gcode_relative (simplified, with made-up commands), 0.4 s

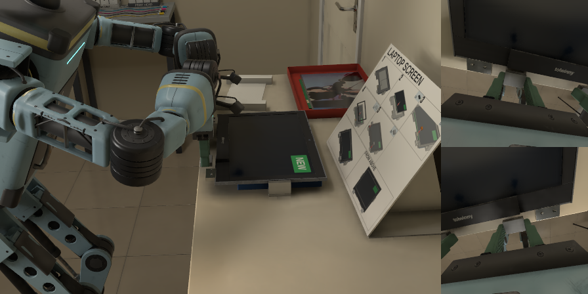R 463 -99 46, -1 0 -100, 0 -100 0, 41. L 464 65 44, 1 -1 -100, -1 -100 1, 41. Base. Camera 539 -1260 657, -3 89 -45, 100 1 -5

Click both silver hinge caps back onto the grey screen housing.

T1 G91 G1 X12.7 Y-49.4 Z22.2 A0.6 B-0.2 C-0.3 S31.2
T2 G91 G1 X12.6 Y48.3 Z21.6 A-0.1 B0.3 C0.5 S31.3
